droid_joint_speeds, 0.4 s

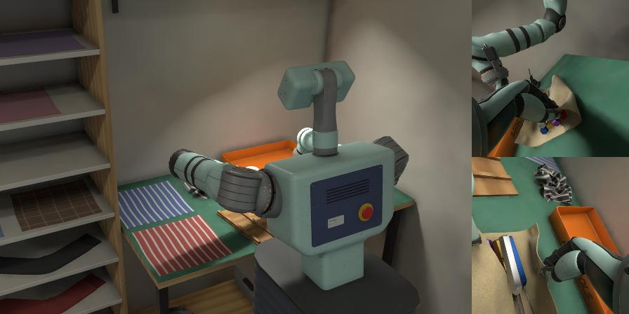R joints 39 45 -22 104 83 -105 46, 511 -240 44, -24 -11 -96, 88 40 -27, 0, tips 13 33 105, 19 41 105, 4 37 104. L joints 89 26 -98 92 61 -8 24, 421 -153 36, 2 -34 -94, -8 94 -34, 0, tips 13 -32 106, 18 -42 105, 4 -38 106. Torso joints 197. Base. Camera -899 811 1013, 78 -44 -44, -49 -87 2

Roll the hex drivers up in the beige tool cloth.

[0.00, 0.00, 0.00, 0.00, 0.00, 0.00, 0.00, 1.00, 0.000, 0.000, 0.000, 0.000, 0.000, 0.000, 0.000, 0.000, 0.000, -0.15, 0.04, 0.17, 0.07, -0.13, -0.17, 0.01, 1.00, 0.000, -0.004, -0.004, -0.001, 0.004, -0.003, 0.000, 0.000, 0.000, 0.000, 0.000, 0.000, 0.000]
